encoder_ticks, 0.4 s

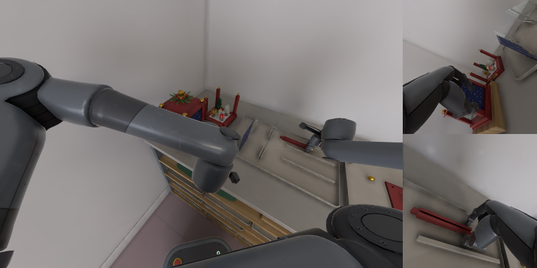R joints 50 119 -92 122 39 -45 110, 419 -584 21, 2 -2 -100, 52 -85 2, 12, tips 17 26 124, 25 67 125, 6 44 75, -13 40 66. L joints 103 30 -86 123 -149 97 -98, 456 -85 146, 61 21 -76, -74 48 -46, 17, tips 17 -23 124, 25 -69 125, 6 -44 75, -13 -40 67. Torso joints 541. Base. Camera 128 -14 517, 68 -13 -72, -18 -98 0
2615,3405,998,3435,2495,1537,3303,12,17,26,124,25,67,125,6,44,75,-13,40,66,3218,2393,1073,3445,351,3147,930,17,17,-23,124,25,-69,125,6,-44,75,-13,-40,67,541,0,0,2048

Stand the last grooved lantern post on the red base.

2615,3405,998,3435,2494,1537,3303,1,17,34,124,24,57,125,6,44,75,-13,40,67,3218,2392,1073,3444,351,3147,930,17,17,-23,123,25,-69,125,6,-44,75,-13,-40,66,541,0,0,2048
